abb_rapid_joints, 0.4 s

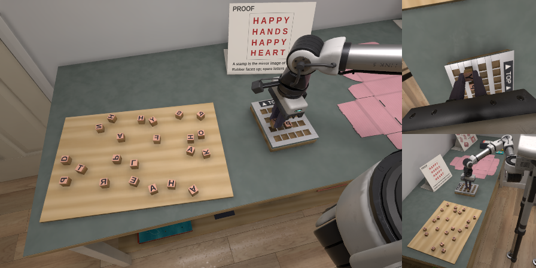R joints 79 104 -101 129 -85 72 -42, 595 -104 77, 0 1 -100, 100 0 0, 19. Torso joints 662. Base. Camera 244 208 612, 55 -13 -83, -24 -97 0
MoveAbsJ [79.4,104.5,-100.9,129.2,-84.6,72.1,-42.3], vmax, fine, tool0;
g_MoveTo 18.7;
Set_torso [661.7];
Set_base [0.0,0.0,0.0];

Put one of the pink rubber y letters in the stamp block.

MoveAbsJ [79.4,104.3,-101.5,129.1,-85.2,71.9,-42.3], vmax, fine, tool0;
g_MoveTo 0.0;
